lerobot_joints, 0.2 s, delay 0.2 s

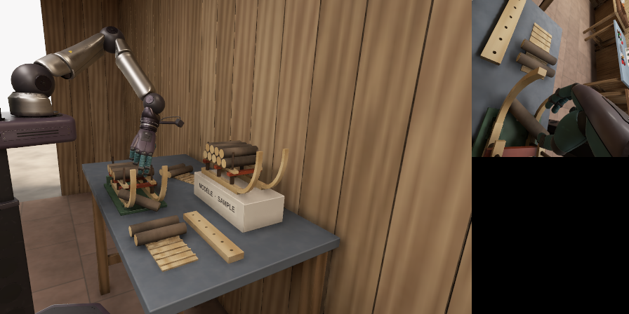R joints -10 61 -56 116 -144 -44 -118, 295 -236 160, -3 32 -95, -65 -73 -22, 44, tips 15 17 124, 24 76 125, 6 76 125, -10 41 66, -21 39 60. Torso joints 848. Base. Camera -265 -1095 465, 76 60 -24, 63 -77 4
{"j1.pos": -10.4, "j2.pos": 60.8, "j3.pos": -56.0, "j4.pos": 115.8, "j5.pos": -143.8, "j6.pos": -43.8, "j7.pos": -118.4, "grip.pos": 46, "thumb_x.pos": 14.8, "thumb_y.pos": 17.2, "thumb_z.pos": 124.4, "index_x.pos": 23.9, "index_y.pos": 76.5, "index_z.pos": 125.4, "middle_x.pos": 6.2, "middle_y.pos": 76.2, "middle_z.pos": 125.0, "ring_x.pos": -10.0, "ring_y.pos": 40.6, "ring_z.pos": 65.9, "little_x.pos": -21.1, "little_y.pos": 39.1, "little_z.pos": 59.9, "t1.pos": 848.0, "forward.pos": 0.0, "left.pos": 0.0, "turn_left.pos": 0.0}

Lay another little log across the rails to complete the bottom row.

{"j1.pos": -13.1, "j2.pos": 78.8, "j3.pos": -56.4, "j4.pos": 103.1, "j5.pos": -145.0, "j6.pos": -58.4, "j7.pos": -101.8, "grip.pos": 46, "thumb_x.pos": 14.9, "thumb_y.pos": 17.7, "thumb_z.pos": 124.2, "index_x.pos": 23.8, "index_y.pos": 76.5, "index_z.pos": 125.4, "middle_x.pos": 6.2, "middle_y.pos": 76.3, "middle_z.pos": 124.9, "ring_x.pos": -10.1, "ring_y.pos": 40.5, "ring_z.pos": 66.0, "little_x.pos": -20.8, "little_y.pos": 39.1, "little_z.pos": 59.9, "t1.pos": 847.4, "forward.pos": 0.0, "left.pos": 0.0, "turn_left.pos": 0.0}
